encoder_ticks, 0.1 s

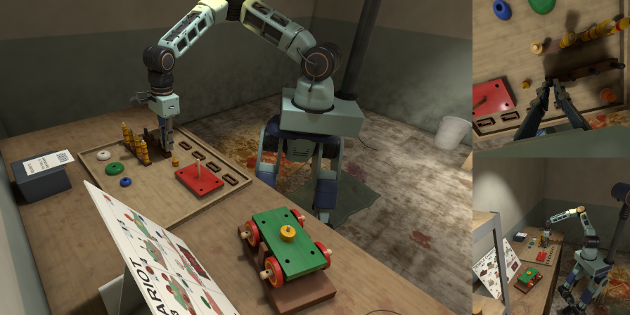R joints -65 -64 -112 101 -67 65 16, 206 -479 55, 1 -2 -100, -64 -76 1, 12. Torso joints 349. Base. Camera 935 -157 535, -82 -9 -56, -14 99 4
1305,1315,772,3195,1280,2784,2234,12,349,0,0,2048

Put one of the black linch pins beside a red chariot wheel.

1314,1338,794,3199,1304,2802,2228,0,349,0,0,2048
